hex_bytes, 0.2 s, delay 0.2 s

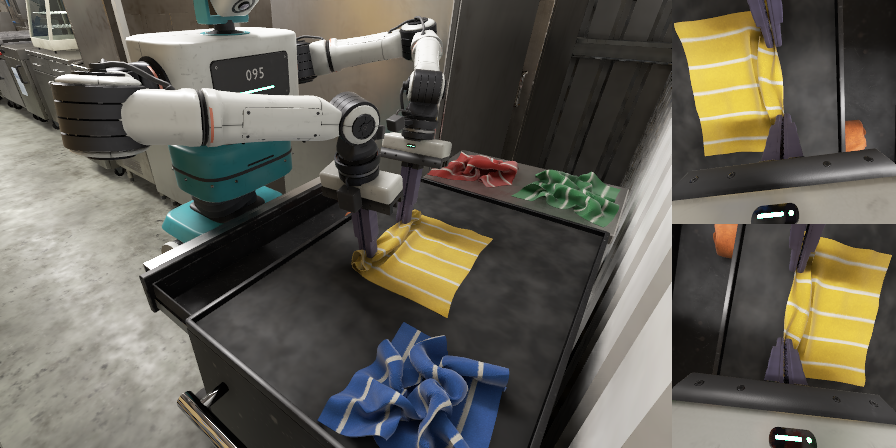R 60 402 562, 14 98 15, 82 -3 -57, 3. L 145 403 678, -9 98 -19, -82 3 57, 2. Base. Camera 1382, 0 53 85, 100 0 0

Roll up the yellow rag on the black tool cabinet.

7F275E7CD83D80380EF5981C8A67D37C67FE7F5F4D800800800
